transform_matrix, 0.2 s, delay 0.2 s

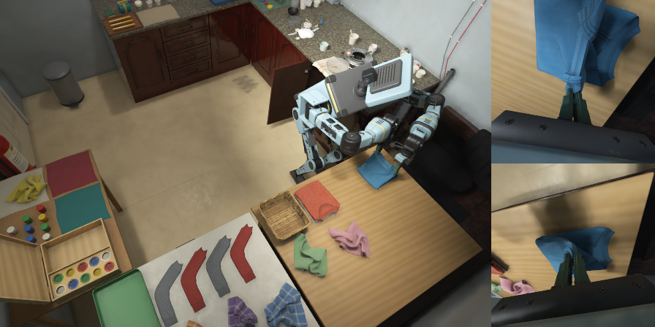R 429 11 869, 27 -19 -95, -5 98 -21, 6. L 574 27 869, 16 -18 -97, -8 98 -20, 4. Base. Camera 1060 -1220 2361, -50 27 -83, 44 90 3
right matrix: -0.962 -0.054 0.267 0.429 -0.106 0.977 -0.187 0.011 -0.251 -0.208 -0.945 0.869; gripper: 0.006
left matrix: -0.983 -0.082 0.162 0.574 -0.112 0.977 -0.184 0.027 -0.143 -0.199 -0.970 0.869; gripper: 0.004
base: 0.000 0.000 0.000

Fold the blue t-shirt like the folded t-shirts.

right matrix: -0.961 0.000 0.277 0.428 -0.103 0.929 -0.356 0.029 -0.257 -0.370 -0.892 0.838; gripper: 0.004
left matrix: -0.984 -0.043 0.174 0.572 -0.105 0.925 -0.364 0.044 -0.145 -0.376 -0.915 0.838; gripper: 0.000
